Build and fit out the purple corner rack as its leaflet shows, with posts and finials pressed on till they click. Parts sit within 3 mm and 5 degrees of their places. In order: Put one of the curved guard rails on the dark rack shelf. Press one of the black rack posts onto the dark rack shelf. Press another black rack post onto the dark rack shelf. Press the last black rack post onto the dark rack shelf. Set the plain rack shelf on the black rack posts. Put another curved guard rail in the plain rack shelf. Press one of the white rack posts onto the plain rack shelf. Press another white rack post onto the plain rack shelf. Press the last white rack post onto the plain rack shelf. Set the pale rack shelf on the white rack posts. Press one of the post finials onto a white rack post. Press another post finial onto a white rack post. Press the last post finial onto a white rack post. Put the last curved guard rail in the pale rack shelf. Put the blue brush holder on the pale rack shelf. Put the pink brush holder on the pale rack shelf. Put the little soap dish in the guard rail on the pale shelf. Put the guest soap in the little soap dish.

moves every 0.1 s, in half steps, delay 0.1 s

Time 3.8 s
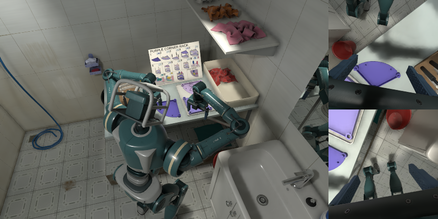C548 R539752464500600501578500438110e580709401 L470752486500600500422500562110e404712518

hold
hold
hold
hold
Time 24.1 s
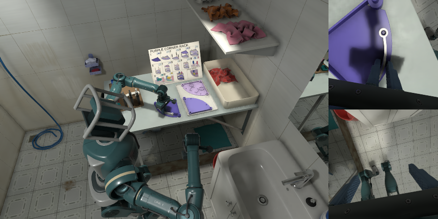C548 R520751380500600500520500402110e513714307 L483790506499600502441501420014e412728527

L462446508496504495500
L431450518492506493521
L409454525490508490500
L397454526489508488500
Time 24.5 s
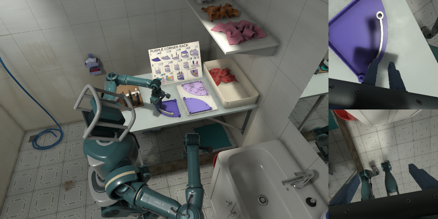C548 R520751380500600500520500402110e513714307 L470780509505600497438501422032e394727526

L391454528489510488500
L391454528489510488500
L391454528489510488500e382524445
L391454528489510488500e403532442
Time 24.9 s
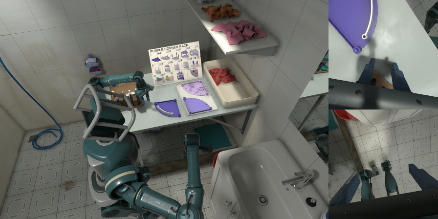C548 R520751380500600500520500402110e513714307 L447769515513598489433501426035e367731517

L391458528490510490500
L390462529490510490500
L394476528487510489500e426500433
L403490527488510491500e435474436
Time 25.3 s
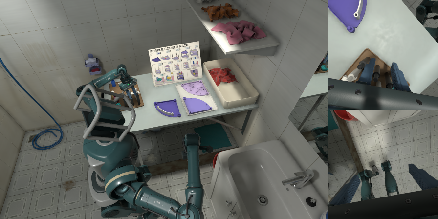C548 R520751380500600500520500402110e513714307 L427762520520596481428501430035e353736507

L421498521491508494500e451466447
L445502516495504496500e467476462
L472502509e487484482
hold
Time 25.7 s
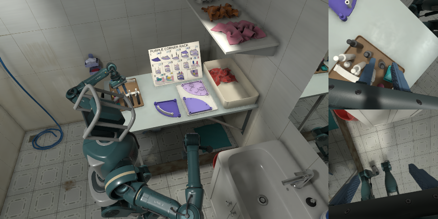C548 R520751380500600500520500402110e513714307 L412762524523594474425500434035e341730495

L498500501500500500500
hold
L500500500
hold
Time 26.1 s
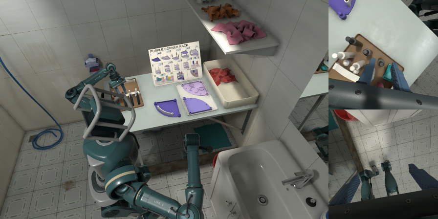C548 R520751380501600500520500402110e513714307 L412762525523594474425500434035e341730495

hold
L501520502501500502500
L503542500501500504500
L503556500
L501560502
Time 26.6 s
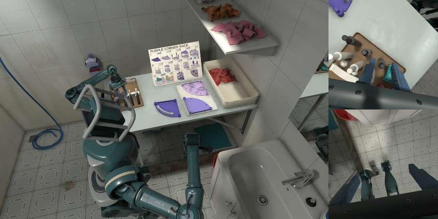C548 R520751380501600500520500402110e513714307 L412768525521594475425499434035e341730495

L498556501
Re500500500 L497546500e495510494
L498530501
L500514500500500500465
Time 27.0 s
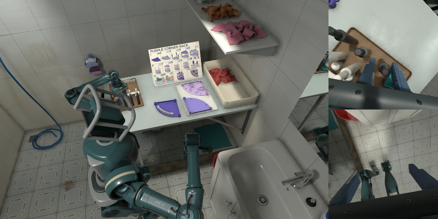C548 R520751380501600500520500402110e513714307 L412779525521594474425499434035e340731494

L500504500
hold
hold
hold
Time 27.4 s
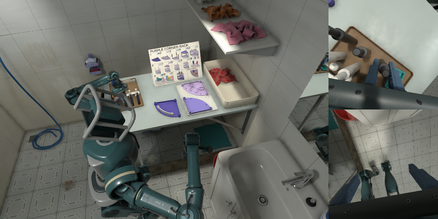C548 R520751380501600500520500402110e513714307 L412779525521594474425499434020e340731494

hold
L500496500
L500476500
L500448500
L506408501
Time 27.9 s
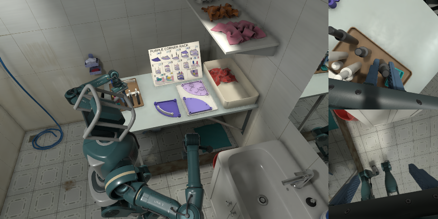C548 R520751380501600500520500402110e513714307 L412774525521594475425499434020e341730494

Re500500500 L514378502e518466524
L531368505e531436535
L551380505499502498500e544442547
L587426510e568476569
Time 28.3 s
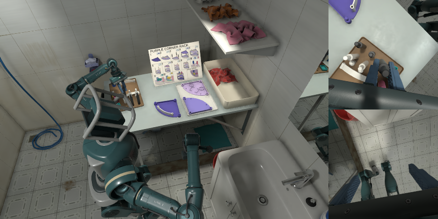C548 R520751380501600500520500402110e513714307 L418748526521595475425499434020e347721501

L618478515
L633508519
L635516517
L632528517
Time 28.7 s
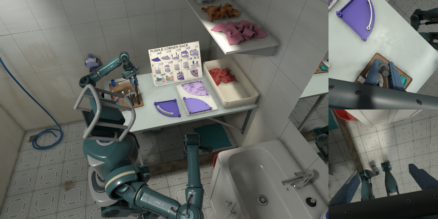C548 R520751380501600500520500402110e513714307 L444747529521594474425499434020e368723518

L629544517
L627552518
L625554517
L625554517e612528517
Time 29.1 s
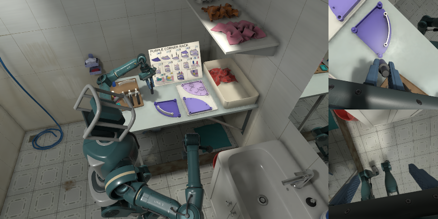C548 R520751380501600500520500402110e513714307 L468755532521594474425499434020e386729525

L625554517e611526505
L619548517
L608548515
L584538513
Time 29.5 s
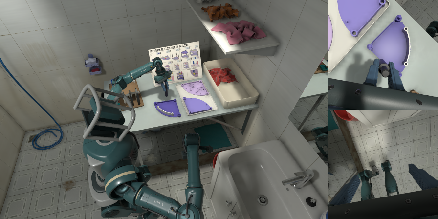C548 R520751380501600500520500402110e513713307 L496767536521594474425499434020e416736526

L556526508
L532514506500500497500
L515508504
hold
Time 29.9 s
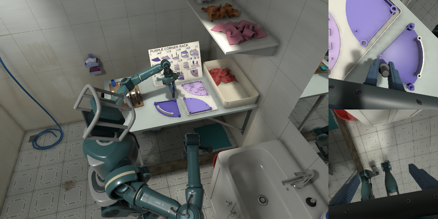C548 R520751380501600500520500402110e513713307 L504771537522594474425500434020e424737524

L501502502
hold
hold
L508506491
L515512487501500502500
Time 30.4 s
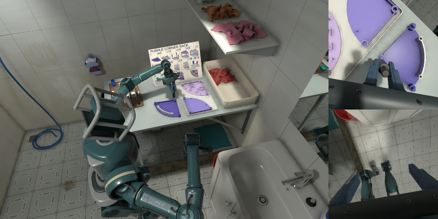C548 R520751380501600500520500402110e513713307 L504771537523594474425500434020e425738524

L512514489
L505510496
L500508500
L498508501
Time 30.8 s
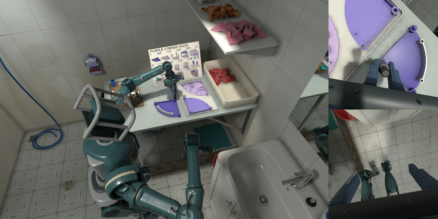C548 R520751380501600500520500402110e513713307 L506774535522594474425499434020e426739523

L498514501
L500520500
L500526500
L502522499
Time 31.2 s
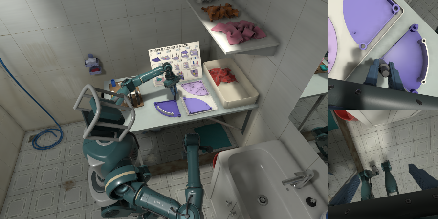C548 R520751380501600500520500402110e513713307 L506777535522594474424499434020e425740523

L502524499
L502528499
L502528499
hold
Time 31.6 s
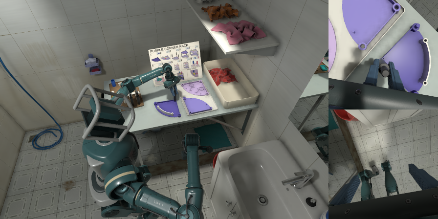C548 R520751380501600501520500402110e513713307 L506777535522594475425500434020e425740523

hold
L501518502
L501506502
L501498502
L500490500
L500488500
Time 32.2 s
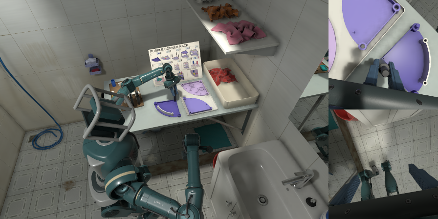C548 R520751380500600500520500402110e513714307 L506777535522594474425500434020e425740523

hold
hold
hold
L500506500
